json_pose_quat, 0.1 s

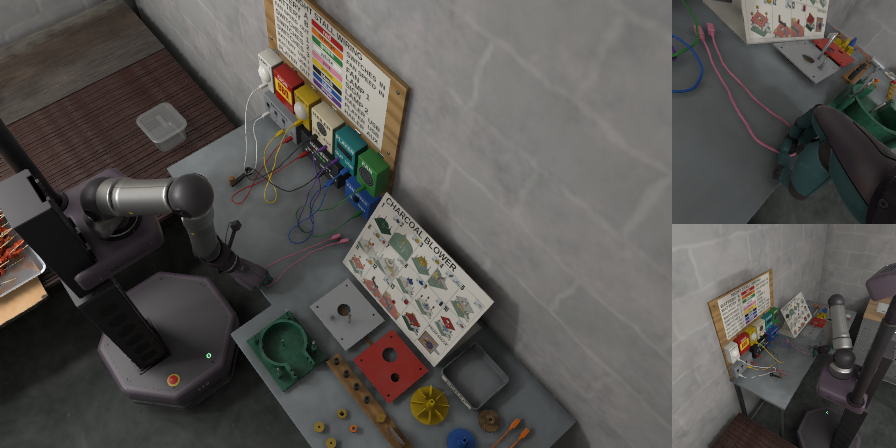R 322 -284 -5, 21 4 -98, 43 -90 5, 0, tips 18 36 105, 20 49 107, 7 45 63, -9 41 57, -21 40 52. Base. Camera 27 -1000 1634, 32 39 -87, 79 -61 1
{"arm": {"position": [0.322, -0.284, -0.005], "rotation": [0.002, 0.969, 0.220, 0.109], "gripper": 0.000, "thumb": [0.018, 0.036, 0.105], "index": [0.020, 0.049, 0.107], "middle": [0.007, 0.045, 0.063], "ring": [-0.009, 0.041, 0.057], "little": [-0.021, 0.040, 0.052]}, "base": [0.000, 0.000, 0.000]}

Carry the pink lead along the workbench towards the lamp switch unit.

{"arm": {"position": [0.322, -0.285, 0.004], "rotation": [0.002, 0.970, 0.220, 0.109], "thumb": [0.019, 0.045, 0.101], "index": [0.022, 0.040, 0.101], "ring": [-0.010, 0.042, 0.057], "little": [-0.021, 0.041, 0.051]}}
